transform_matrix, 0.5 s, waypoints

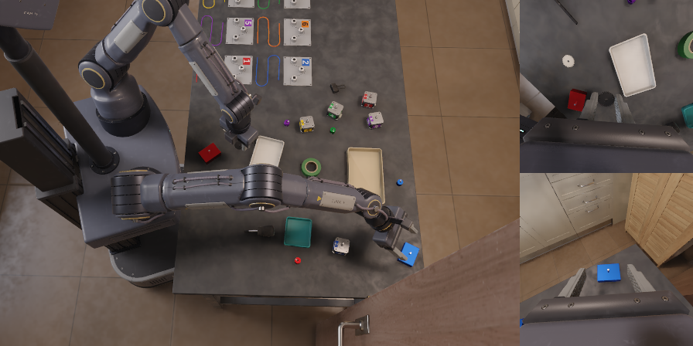R 741 -503 92, 53 -52 -67, -70 -72 -1, 76. L 376 -59 107, 0 0 -100, 52 -85 0, 31. Base. Camera 246 -654 1382, 12 35 -93, 95 -31 0
right matrix: 0.476 -0.698 0.534 0.741 -0.470 -0.716 -0.516 -0.503 0.743 -0.005 -0.669 0.092; gripper: 0.076
left matrix: 0.853 0.522 -0.002 0.376 0.522 -0.853 0.004 -0.059 0.001 -0.005 -1.000 0.107; gripper: 0.031
base: 0.000 0.000 0.000

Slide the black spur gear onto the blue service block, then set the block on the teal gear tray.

right matrix: 0.472 -0.709 0.523 0.747 -0.472 -0.705 -0.530 -0.513 0.745 0.003 -0.668 0.026
left matrix: 0.853 0.522 -0.001 0.376 0.522 -0.853 0.004 -0.060 0.001 -0.004 -1.000 0.107; gripper: 0.000
